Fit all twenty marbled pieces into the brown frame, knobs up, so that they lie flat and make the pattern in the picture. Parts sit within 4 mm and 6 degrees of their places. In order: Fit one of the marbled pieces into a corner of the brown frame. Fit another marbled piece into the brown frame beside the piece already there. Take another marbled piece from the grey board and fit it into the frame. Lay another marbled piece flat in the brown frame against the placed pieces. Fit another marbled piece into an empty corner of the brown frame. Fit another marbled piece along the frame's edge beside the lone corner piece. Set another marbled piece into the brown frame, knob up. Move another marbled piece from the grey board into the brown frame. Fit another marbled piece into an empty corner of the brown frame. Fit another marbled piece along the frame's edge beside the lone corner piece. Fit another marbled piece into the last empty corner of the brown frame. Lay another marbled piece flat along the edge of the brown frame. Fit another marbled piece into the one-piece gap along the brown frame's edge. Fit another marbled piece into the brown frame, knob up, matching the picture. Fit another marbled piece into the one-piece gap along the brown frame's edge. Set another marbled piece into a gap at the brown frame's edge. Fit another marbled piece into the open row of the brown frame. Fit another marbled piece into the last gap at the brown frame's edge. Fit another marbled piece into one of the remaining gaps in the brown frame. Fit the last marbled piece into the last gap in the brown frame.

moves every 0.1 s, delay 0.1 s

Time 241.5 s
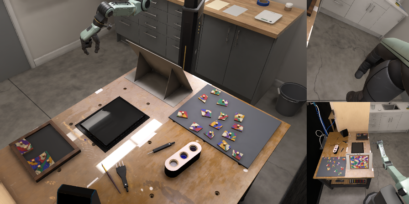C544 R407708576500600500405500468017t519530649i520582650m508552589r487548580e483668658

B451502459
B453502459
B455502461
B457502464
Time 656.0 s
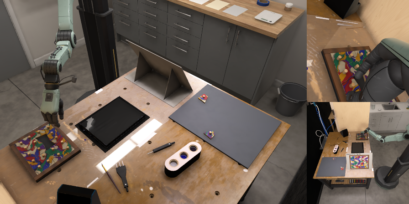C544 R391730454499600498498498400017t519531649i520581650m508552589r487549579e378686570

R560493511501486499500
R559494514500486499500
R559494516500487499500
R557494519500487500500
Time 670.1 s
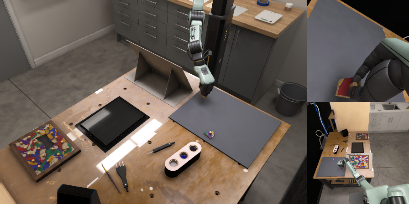C544 R575742520500600500542500409001t519540648i522569650m508552587r487549577e570684630

hold
R499493507500502500500
R497486514500504500500
R494486521500507500500
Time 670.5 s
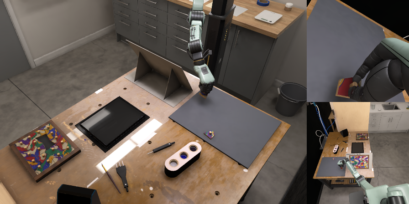C544 R574739521500600500540500409001t519540648i522569650m508552587r487549577e570688633

R491486526500509500500
R485487531501511500500
R478487535501514500500
R472487538501516500500
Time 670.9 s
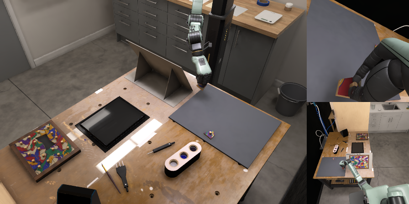C544 R569733533500600499526499403001t519540648i522569650m508552587r487549577e570699646

R464487541501519500500
R458487542501521500500
R454489541501521500500
R452490540502521500500
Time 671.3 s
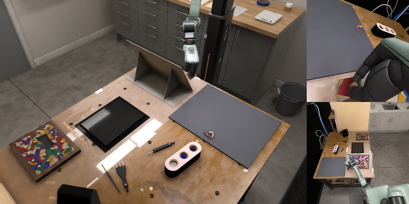C544 R553727552500600499496499400001t519540648i522569650m508552587r487549577e567708659

R451492539502522500500
R450493537501522500500
R449494537501522500500
R449494537501522501500
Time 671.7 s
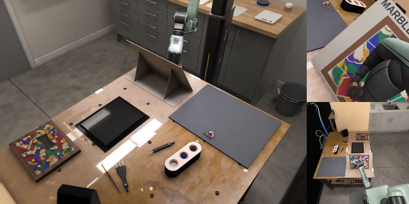C544 R531723569501600499464499407001t519540648i522569650m508552587r487549577e564712668

R449495536501522501500
R449496536501522500500
R449497537502523500500
R448497538501523501500
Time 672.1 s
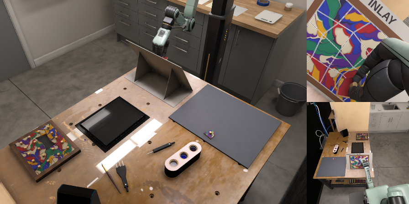C544 R508721585501600499435500424001t519540648i522569650m508552587r487549577e559713673

R449498538501522501500
R450499539501522501500
R450499539501522501500
R450499540501522500500
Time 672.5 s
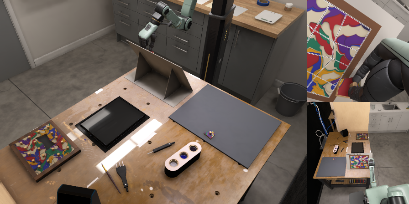C544 R486720602500600499413500451001t519540648i522569650m508552587r487549577e553712676

R451500541501522500500
R452501541501522501500
R452501542501522501500
R453501542501522501500
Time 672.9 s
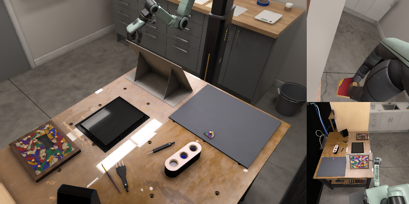C544 R464720620501600499402501482001t519540648i522569650m508552587r487549577e545710678

R454502543501522501500
R454502543501522501500
R454502544501521501500
R454503545501521501500
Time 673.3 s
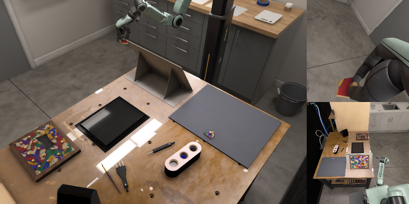C544 R444721639501600499401501516001t519540648i522569650m508552587r487549577e535706680

R454504544501521501500
R455504544501521501500
R455504545500521501500
R458504542500519501500
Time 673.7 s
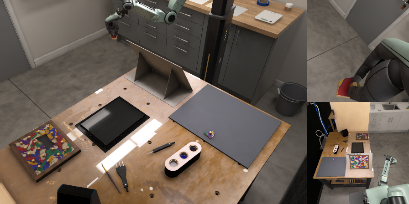C544 R424723659501600500411501546001t519540648i522569650m508552587r487549577e522699683

R467503533501515501500
R477502522501511501500
R489501511
R497500503
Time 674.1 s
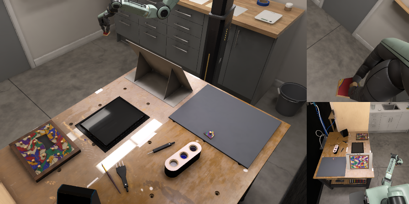C544 R411724671501600499423501563001t519540648i522569650m508552587r487549577e514693684

hold
hold
B502500501
B509500504
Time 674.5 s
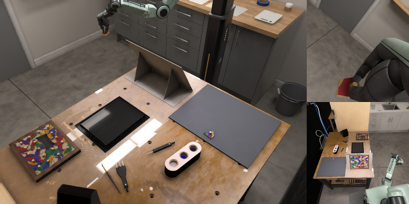C544 R411724672500600500423500563001t519540648i522569650m508552587r487549577e514693684

B520500509
B533500514
B543501518
B549501522
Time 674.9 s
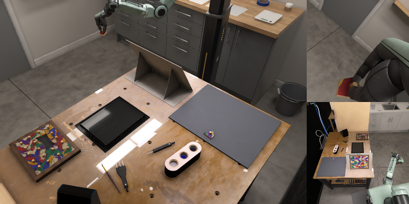C544 R403724670500600500420500560001t519540648i522569650m508552587r487549577e503693687

R499501500 B552501522
B551501522
R501499499 B547501521
B539500518
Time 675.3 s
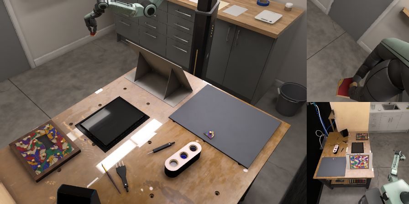C544 R385724667500600500416500554001t519540648i522569650m508552587r487549577e484693691

R501499500 B529500514
B517500509
B507500504
B503500504
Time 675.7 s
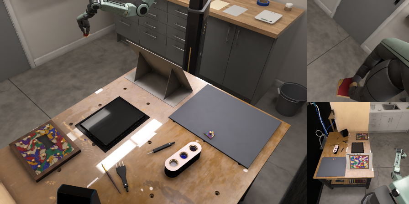C544 R376724665501600500414501552001t519540648i522569650m508552587r487549577e477693692

B506500508
B511500513
R497502501 B515500516
B519500520
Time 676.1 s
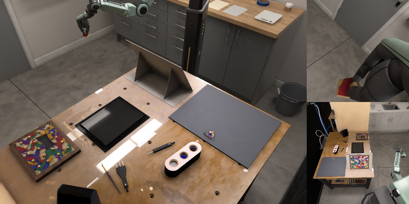C544 R375724661500600500413500549001t519540648i522569650m508552587r487549577e474693691

B524500524
R501499499 B527501528
B531501532
B535501534
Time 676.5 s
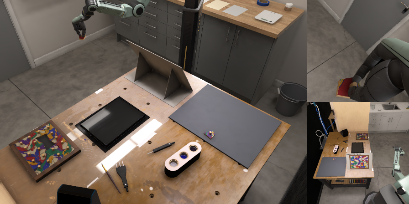C544 R370724650500600500409500542001t519540648i522569650m508552587r487549577e465693688

B538501537
B541502542
B544502545
R501500499 B547502547
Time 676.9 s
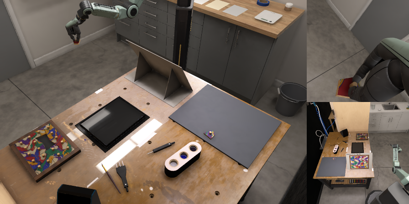C544 R363724633500600500405500530001t519540648i522569650m508552587r487549577e453693682

B550502550
B553503553
B555503556
R500500499 B557503557
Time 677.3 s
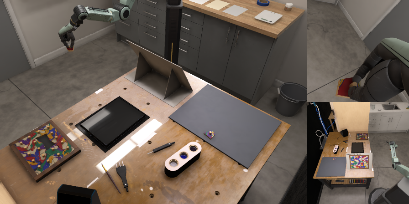C544 R358724610500600500401500514001t519540648i522569650m508552587r487549577e438693672

R500500499 B559503559
B561504562
B562504563
B563504563
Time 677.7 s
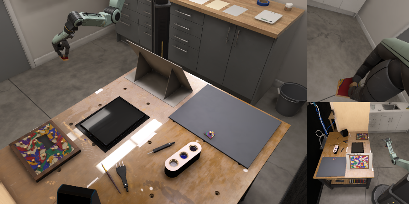C544 R357724581500600500400500495001t519540648i522569650m508552587r487549577e423693658

B564504564
B565504565
B566504565
B566504566
